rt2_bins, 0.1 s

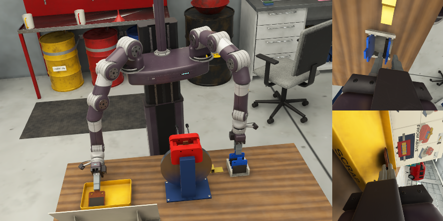R 403 -470 50, 90 -15 -42, 41 -8 91, 5. L 400 271 109, 0 -1 -100, -99 17 0, 29. Base. Camera 1743 -353 1311, -83 16 -54, 23 97 -6

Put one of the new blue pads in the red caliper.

0 129 128 127 128 129 128 177 128 128 127 128 128 130 255 128 128 128
